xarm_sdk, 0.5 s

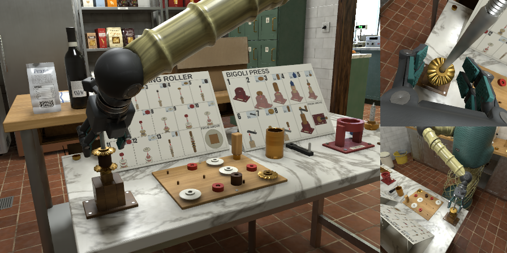R 646 451 158, 64 30 -71, 43 -90 1, 66. Camera -57 331 373, 96 -11 -27, -13 -99 -4
arm.set_servo_cartesian([645.7, 451.2, 158.0, 179.2, -45.2, 26.1])
arm.set_gripper_position(498)

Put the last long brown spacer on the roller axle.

arm.set_servo_cartesian([614.1, 393.8, 156.2, 179.4, -44.9, 28.9])
